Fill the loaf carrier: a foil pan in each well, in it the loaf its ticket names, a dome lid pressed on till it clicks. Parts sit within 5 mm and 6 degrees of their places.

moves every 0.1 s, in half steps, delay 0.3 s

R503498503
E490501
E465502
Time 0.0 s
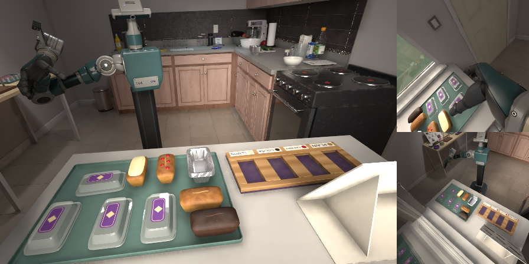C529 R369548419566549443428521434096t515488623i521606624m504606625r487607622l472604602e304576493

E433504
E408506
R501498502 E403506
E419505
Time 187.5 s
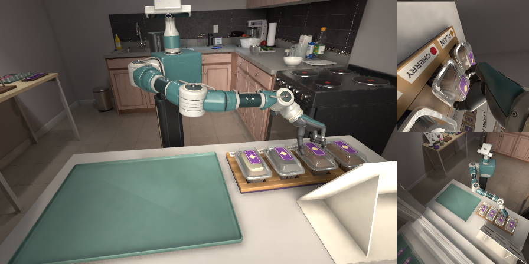C529 R602614405508581442599500513048t511504624i516589625m506545564r490542558l478541552e493564417

R498532500
R498538500t507511501i502489501
R498542498
R498544496e503532508
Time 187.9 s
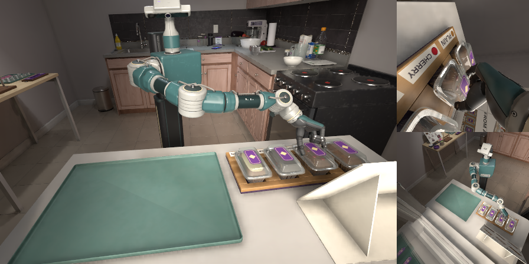C529 R602615406509581442599498513048t509504623i514589625m506545564r490542558l478541552e493565417

R498548496e499536508
Re500528506
hold
hold
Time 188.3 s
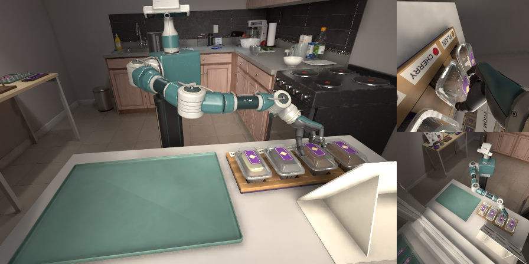C529 R602615406510580441599497513048t506504623i512589624m506545564r490542558l478541552e493568417

hold
R498538494
R498526494
R498514494
R500502494
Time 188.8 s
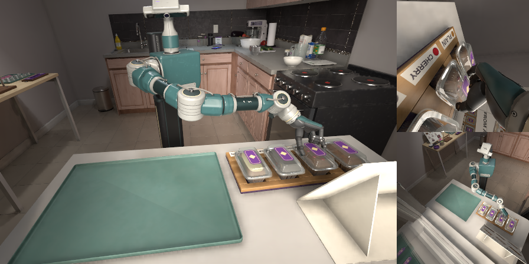C529 R602615406511580441599497513048t506504623i512589624m506545564r490542558l478541552e493569418

R500492496
R498486498t505512501
R498488500
R498494502t499511500i500490500
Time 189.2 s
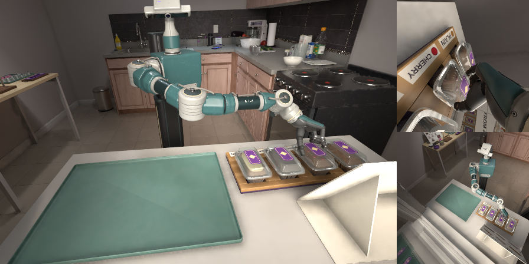C529 R602614406509581442599499513048t510503624i514588625m506545564r490542558l478541552e493568417

hold
hold
R500500502
hold
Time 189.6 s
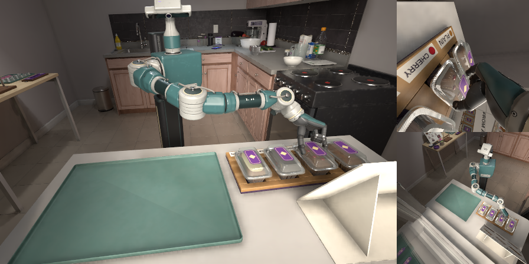C529 R602613405508581442599500513048t513504624i515589625m506545564r490542558l478541552e493567417

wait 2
R498500502498502500500
R498500504t499511500i501490500
R500502504
R500506502
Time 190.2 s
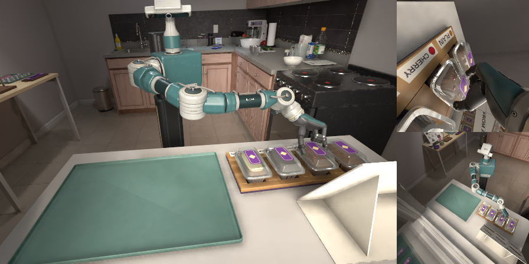C529 R603613405508581442599500513048t512504624i515589625m506545564r490542558l478541552e493567417

R498508502
R498506502
R498504502
R498506502
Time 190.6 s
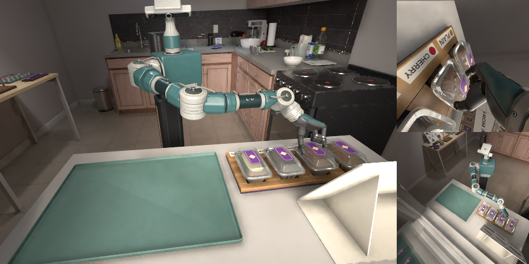C529 R603613405507581441599500512047t510505624i515589625m506545564r490542558l478541552e493567418

hold
hold
hold
R498504500500502502500
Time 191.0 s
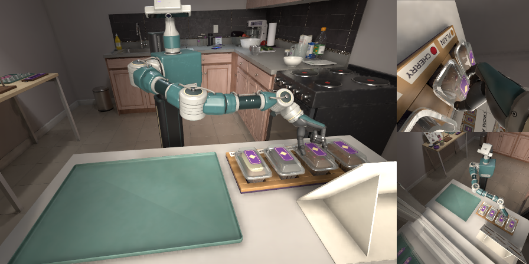C529 R602614405508581441599500512047t509505624i515589625m506545564r490542558l478541552e493568418

hold
R496504502500502500500
R496504502500504500500
hold
Rt503509500
R498504500
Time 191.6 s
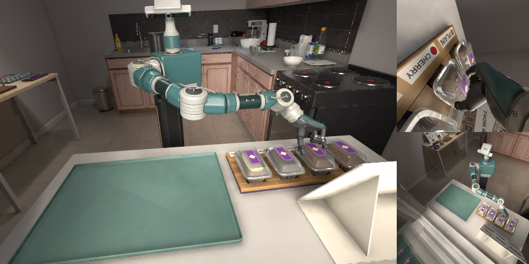C529 R602614406507580441599500511047t509505624i515590625m506545564r490542558l478541552e493568418

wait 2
R498510500
R498514502
R498516502
R496522502
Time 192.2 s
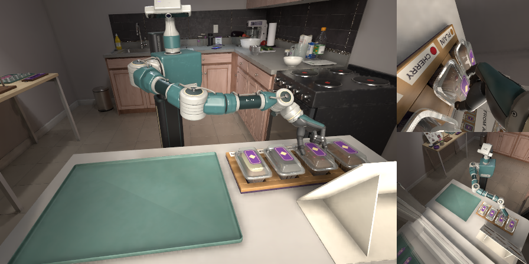C529 R602614405506580441599500510047t509505624i515590625m506545564r490542558l478541552e494568418

R496528500500502502500
R498532500t505510501i503489501
R498534498t508511501i503489501
R496534498
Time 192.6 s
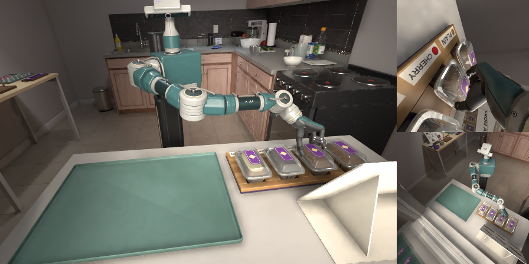C529 R602616406507580441599499510048t508505623i513590625m506545564r490542558l478541552e493569418

hold
R498534498504502506500
hold
hold
